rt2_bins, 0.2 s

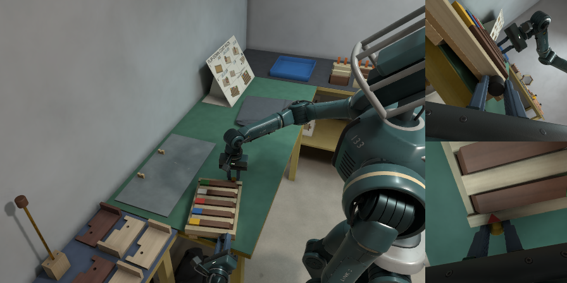R 511 -124 45, -1 1 -100, 98 19 0, 24. L 455 159 38, 18 -98 -1, -73 -14 67, 26. Base. Camera 219 814 989, 30 -74 -60, -94 -35 -3

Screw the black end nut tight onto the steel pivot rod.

0 128 128 128 128 128 128 254 128 128 128 123 158 128 255 128 128 128
